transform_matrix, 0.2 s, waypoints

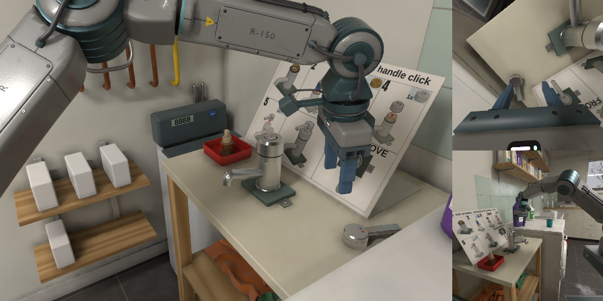R 623 -245 908, 14 -1 -99, 73 68 9, 60. Base. Camera 97 -405 1235, 70 54 -47, 61 -80 -1
matrix: -0.669 0.731 0.136 0.623 0.737 0.676 -0.008 -0.245 -0.098 0.095 -0.991 0.908; gripper: 0.060
base: 0.000 0.000 0.000

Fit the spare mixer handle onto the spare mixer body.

matrix: -0.870 0.491 0.048 0.625 0.492 0.871 0.006 -0.269 -0.039 0.029 -0.999 0.878; gripper: 0.058
